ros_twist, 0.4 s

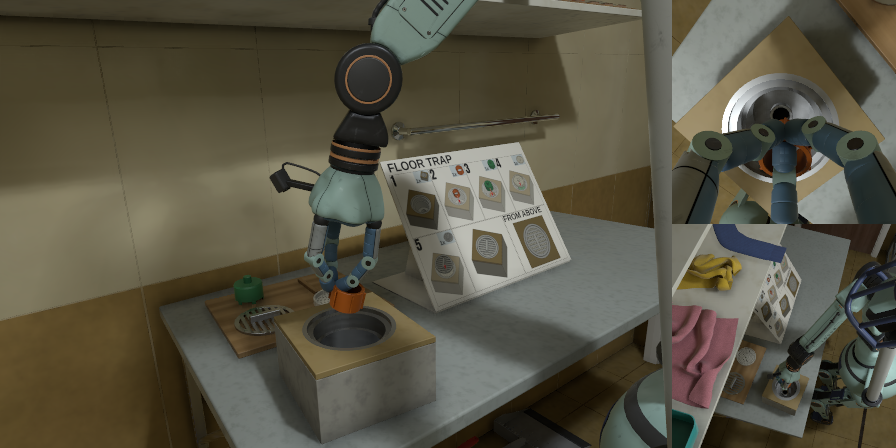R 269 303 155, 17 16 -97, 27 -96 -11, 0, tips 0 -7 146, 7 4 146, -8 5 146. Base. Camera -210 540 369, 86 -44 -25, -47 -88 -6

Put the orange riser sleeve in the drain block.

twist: {linear: {x: -0.015, y: -0.004, z: -0.036}, angular: {x: 0.03, y: -0.02, z: 0.00}}
gripper: {position: 0.000}
thumb: {thumb_x: 0.000, thumb_y: 0.000, thumb_z: 0.000}
index: {index_x: 0.000, index_y: 0.000, index_z: 0.000}
middle: {middle_x: 0.000, middle_y: 0.000, middle_z: 0.000}
cmd_vel: {linear: {x: 0.000, y: 0.000}, angular: {z: 0.000}}
